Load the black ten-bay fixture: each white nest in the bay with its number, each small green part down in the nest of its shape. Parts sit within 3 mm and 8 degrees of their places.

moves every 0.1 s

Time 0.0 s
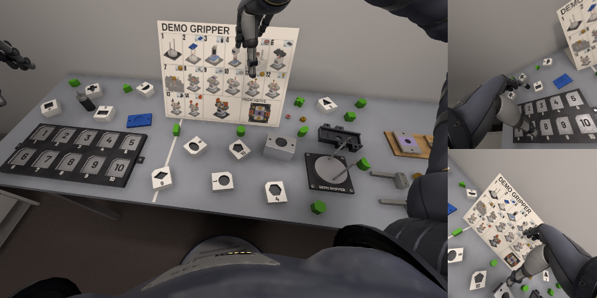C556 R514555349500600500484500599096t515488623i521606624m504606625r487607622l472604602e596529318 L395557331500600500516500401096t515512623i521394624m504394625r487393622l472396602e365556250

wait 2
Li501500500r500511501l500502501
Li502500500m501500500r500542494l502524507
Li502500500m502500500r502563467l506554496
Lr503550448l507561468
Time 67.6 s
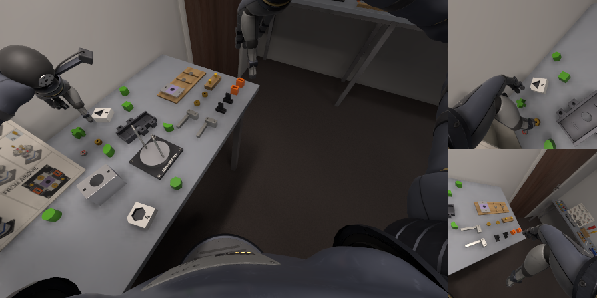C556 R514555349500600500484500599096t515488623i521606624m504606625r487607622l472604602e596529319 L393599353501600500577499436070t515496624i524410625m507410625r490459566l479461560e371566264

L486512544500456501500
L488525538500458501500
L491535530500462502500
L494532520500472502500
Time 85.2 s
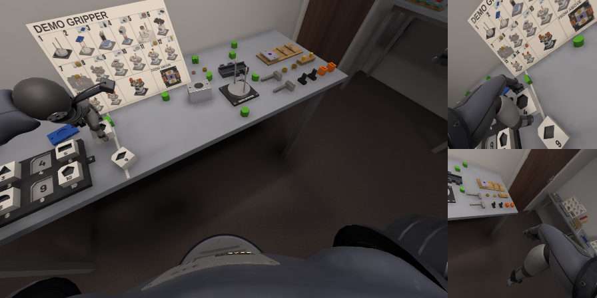C556 R604550325500600500536500593096t515488623i521606624m504606625r487607622l472604602e639551255 L407603336500600500558500418052t515488624i524421625m507421625r490457556l478459551e368555258

L440500479500502500500
L440500479500503500500
L440499479
L440500480500502500500
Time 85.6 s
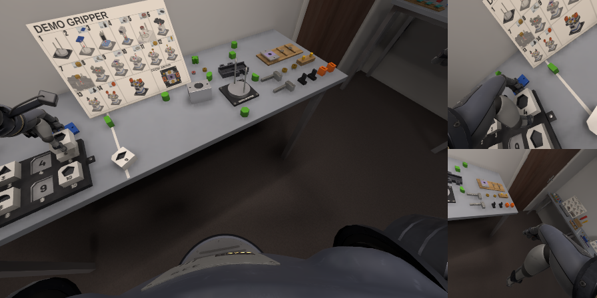C556 R604550325500600500536500593096t515488623i521606624m504606625r487607622l472604602e639551255 L381603327500600500554500416052t515488624i524421625m507421625r490457556l478459551e363552234

L442503481501502500500
L447508482501502500500
L459519486500502500500
L473528490
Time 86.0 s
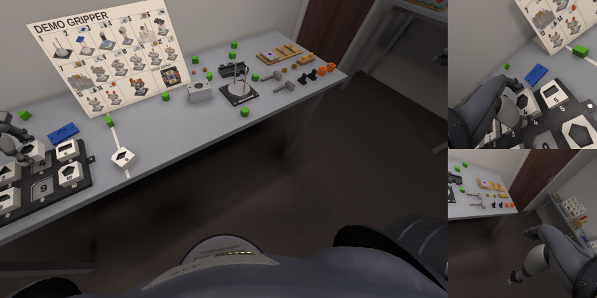C556 R604550325500600500536500593096t515488623i521606624m504606625r487607622l472604602e639551255 L361609320501600500552500414052t515488624i524421625m507421625r490457556l478459551e364550220

L487526495
L495517499
L500508500
L500502500
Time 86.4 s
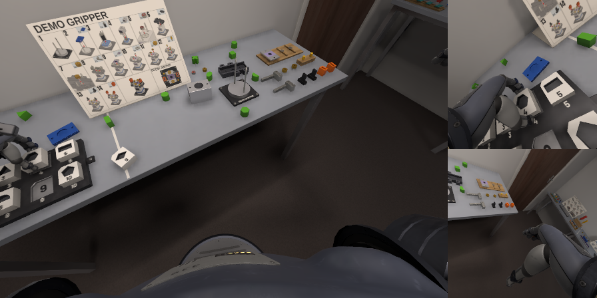C556 R604550325500600500536500593096t515488623i521606624m504606625r487607622l472604602e639551255 L359616319500600500552500414052t515488624i524421625m507421625r490457556l478459551e364550219

hold
hold
L501502501
L501504501
L500505501
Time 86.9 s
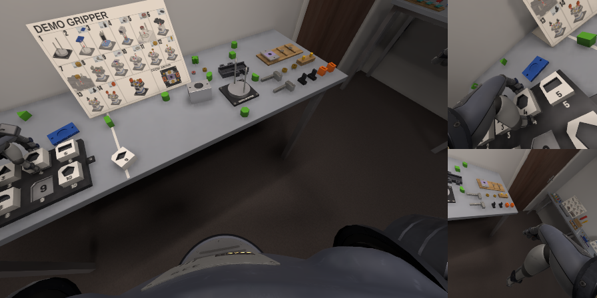C556 R604550325500600500536500593096t515488623i521606624m504606625r487607622l472604602e639551255 L359616319500600500552500414052t515488624i524421625m507421625r490457556l478459551e364550220

L500506500
L500506500
L500505500
hold
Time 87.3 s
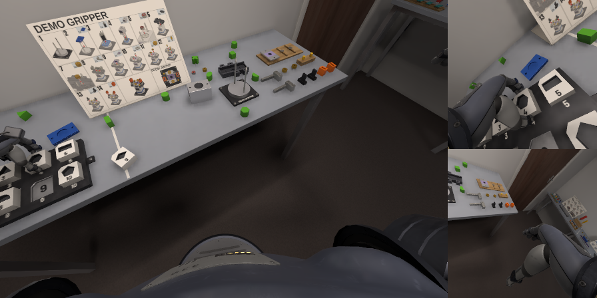C556 R604550325500600500536500593096t515488623i521606624m504606625r487607622l472604602e639551255 L359619319500600500552500414052t515488624i524421625m507421625r490457556l478459551e363551220

hold
Lt501478497i499511499m499510498
Lt500493500i500504500m500504500
L500499500t500501500i500499500m500499500
L500498500t500502500i500498500m500498500
L500497500t500502500i500496500m500497500
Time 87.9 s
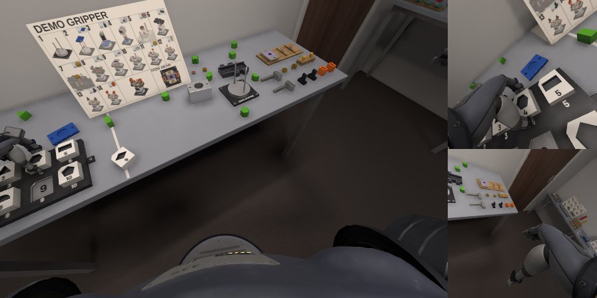C556 R604550325500600500536500593096t515488623i521606624m504606625r487607622l472604602e639551255 L359619319500600500552500414057t515490625i524419626m507419625r490457556l478459551e363550220

L501495500t500503500i500496500m500496500
L501489499t500508500i500491500m500491500r500500503l500500503
L503482500t500506500i500493500m500493500r500501504l500501503
L512475501500498500500r500502507l501502506
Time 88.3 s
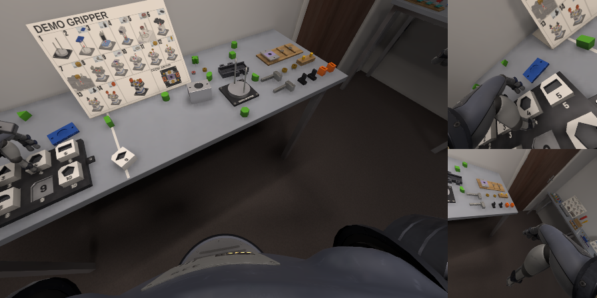C556 R604550325500600500536500593096t515488623i521606624m504606625r487607622l472604602e639551255 L360613319500600500552500415072t515497625i524410626m507410625r490458559l478459554e364550219

L524473501500495500500r500501504l500501503
L540480503500492500500t500499500r500499503l500500503
L554491504500489500500r500500502l500500502
L563498505499488500500e497507539
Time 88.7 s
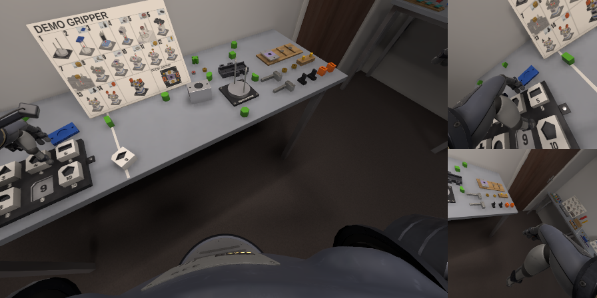C556 R604550325500600500536500593096t515488623i521606624m504606625r487607622l472604602e639551255 L379606321500600500563500422072t515497625i524410626m507410625r490459564l478460558e363551224

L565500505499487500500e499506550
L566501504500487500500r500500501l501500501
L566502504500487500500r500500501
L562508504499487500500
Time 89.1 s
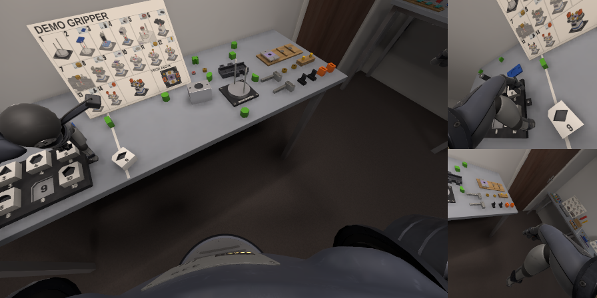C556 R604550325500600500536500593096t515488623i521606624m504606625r487607622l472604602e639551255 L407607323500600501577501436072t515497625i524410626m507410625r490459565l479460559e365555248

L555515504499489500500r500501501l500501501e523515565
L541518503499492500500
L525516501500495500500
L511510500
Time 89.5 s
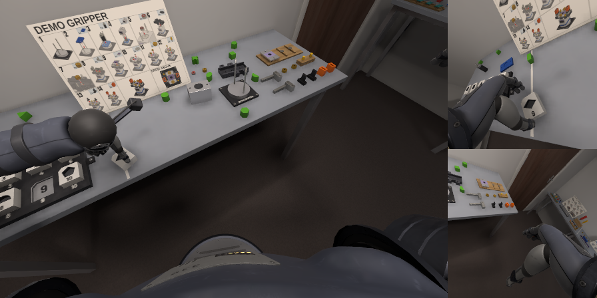C556 R604550325500600500536500593096t515488623i521606624m504606625r487607622l472604602e639551255 L422614323500600500583501445072t515497625i524410626m507410625r490460566l478461560e373561269

hold
hold
L500500499
L501501500
L500509500
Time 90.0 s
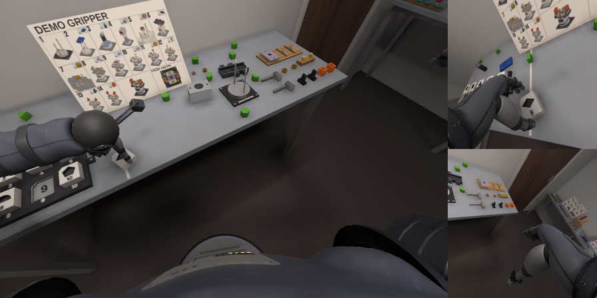C556 R604550325500600500536500593096t515488623i521606624m504606625r487607622l472604602e639551255 L422614323500600500583500445072t515497625i524410626m507410625r490460566l478461560e373562270

L500516500
L500517499
L500513500
L500508500
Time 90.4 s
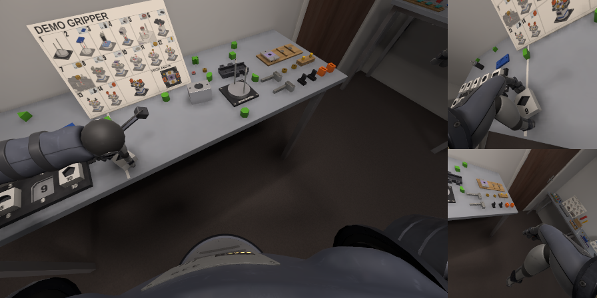C556 R604550325500600500536500593096t515488623i521606624m504606625r487607622l472604602e639551255 L422621323500600500583500444072t515497625i524410626m507410625r490460566l478461560e374565269

hold
hold
hold
Lt500493500i500507500m500508500
L499501500t500489500i500511500m500512500
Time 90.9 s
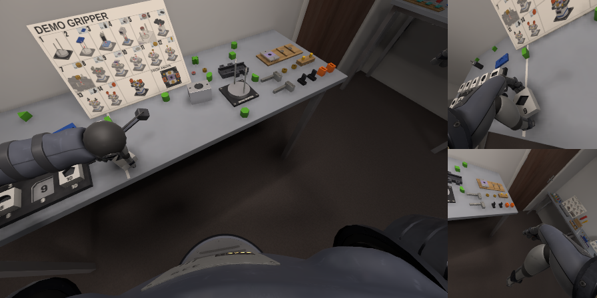C556 R604550325500600500536500593096t515488623i521606624m504606625r487607622l472604602e639551255 L422622323500600500583500444064t515493625i524414626m507415626r490460566l478461560e374565269

Lt500490500i500511500m500512500
Lt500491500i500504500m500505500
Lt500497499m500502499
Lt501485498i499507499m500507498r500500498l501499498
L500499500t502474495i499513498m499513496r500500497
L499496500t502470494i499515497m499515496l501499497
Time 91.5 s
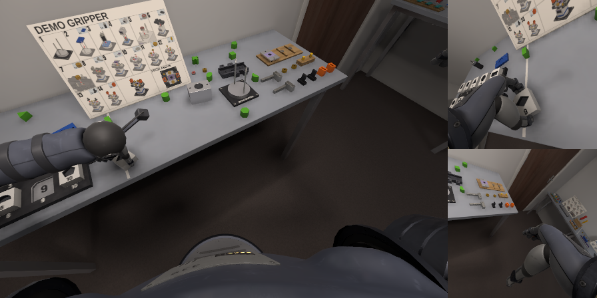C556 R604550325500600500536500593096t515488623i521606624m504606625r487607622l472604602e639551255 L422622323500600500583500444053t515488624i524420625m506420625r490460564l479461558e374565269

L494490497500501500500t502469493i499517497m499517496r500500497
L485482494500503500500r500500497l501500498
L470470492500507500500r500500497l500500498
L455461490500510500500r500500497l500500498
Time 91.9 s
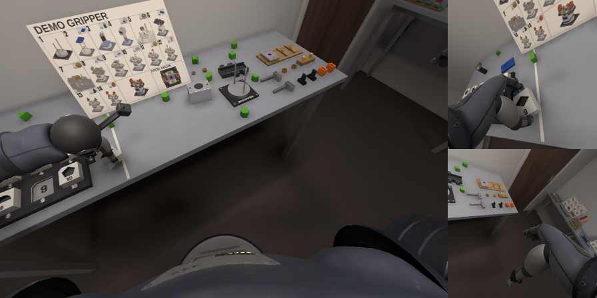C556 R604550325500600500536500593096t515488623i521606624m504606625r487607622l472604602e639551255 L413612321500600500579500439052t515488624i524421625m506421625r490460561l479460555e369560260

L444466489500512499500
L439478489500513499500t502469494i498516498r500499497l500499498
L438489485500513500500
L440497480500513501500t502471494i499515498m500515496l500499498
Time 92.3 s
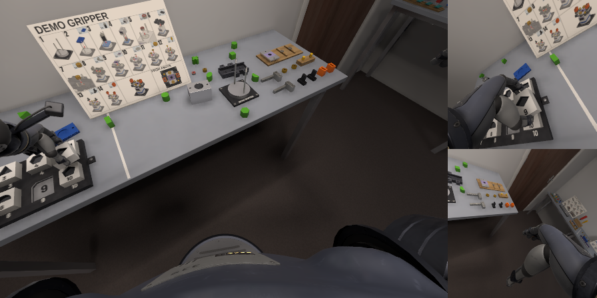C556 R604550325500600500536500593096t515488623i521606624m504606625r487607622l472604602e639551255 L387604315500600500566500425052t515488624i523421625m506421625r490459558l478459553e363552230

L449503470500513500500e507488430
L460508462500512500500t501472495i499514498m500514497r500499499l500499498e513490434
L474518465501510500500t501473495e514493449
L487527473501507500500r500499499
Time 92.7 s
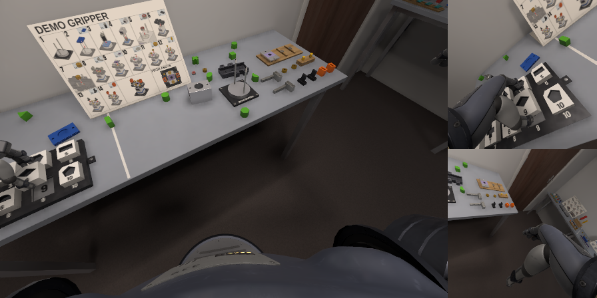C556 R604550325500600500536500593096t515488623i521606624m504606625r487607622l472604602e639551255 L372610301500600500553500415052t514488624i524421625m507421625r490458557l478458551e368547204

L495526486t502474495i499513498r500499499
L499519495
L500509500
Lt502473495i499514498
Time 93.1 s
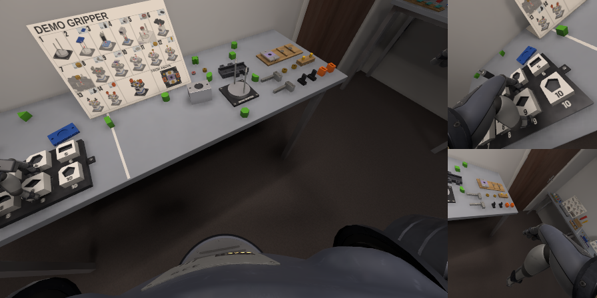C556 R604550325500600500536500593096t515488623i521606624m504606625r487607622l472604602e639551255 L371616298500600500552500414052t514488624i524421625m507421625r490458556l478458551e369546200

hold
hold
L499502501500501500500
L499505501
